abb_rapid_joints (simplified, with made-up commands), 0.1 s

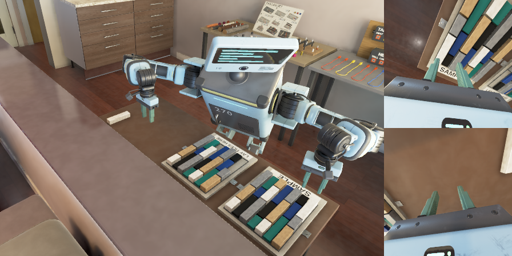R joints 137 78 -83 133 -76 101 -107, 372 -333 84, 0 1 -100, -28 -96 -1, 47. L joints 139 72 -82 101 99 -110 32, 475 433 141, 0 -1 -100, 0 -100 1, 40. Torso joints 269. Base. Camera 1289 375 842, -73 -37 -58, -49 87 6
T_ROB_R: MoveAbsJ [136.5,77.6,-83.5,133.1,-75.8,100.7,-106.6], v10, fine, tool0;
T_ROB_R: g_MoveTo 46.6;
T_ROB_L: MoveAbsJ [139.0,71.8,-81.5,101.3,99.2,-109.6,31.6], v10, fine, tool0;
T_ROB_L: g_MoveTo 40.2;
Set_torso [268.8];
Set_base [0.0,0.0,0.0];

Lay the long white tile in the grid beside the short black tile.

T_ROB_R: MoveAbsJ [135.1,85.1,-82.1,129.8,-77.7,102.9,-117.5], v400, fine, tool0;
